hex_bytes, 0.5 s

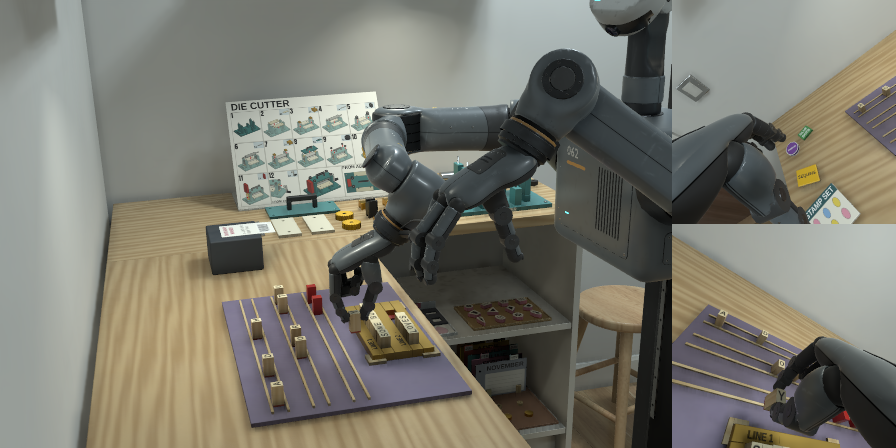R 9 541 1213, -2 100 -2, -100 -2 9, 3, tips 16 32 123, 25 60 125, 6 44 68, -13 41 60. L 141 339 900, 0 100 0, 97 0 26, 96, tips 17 13 122, 29 -106 123, 6 -107 125, -18 -107 121. Camera 1449, -1 31 95, 100 4 0

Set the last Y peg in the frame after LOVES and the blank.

39F56D7E37C380A7DAFFF8008008008008008008008008008008008008027FF800800800801000800800800800800800800800800800800800
